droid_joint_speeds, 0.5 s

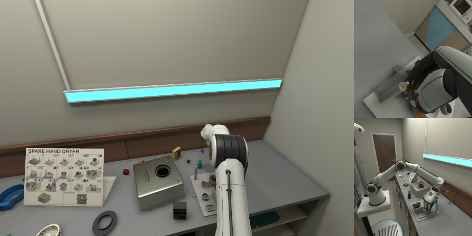R joints 20 47 74 -57 110 113, 559 -281 46, -1 1 -100, -95 -31 0, 15, tips 16 47 175, 35 83 177, 9 83 178, -14 61 80, -31 59 72. Torso joints 541. Base. Camera 31 133 776, 86 -21 -47, -24 -97 0

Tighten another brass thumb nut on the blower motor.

[0.00, 0.00, 0.00, 0.00, 0.00, 0.00, 0.83, -0.006, -0.031, 0.008, 0.002, 0.023, 0.005, 0.001, 0.024, 0.005, 0.000, 0.000, 0.004, 0.000, -0.001, 0.004, 0.000, 0.000, 0.000, 0.000]
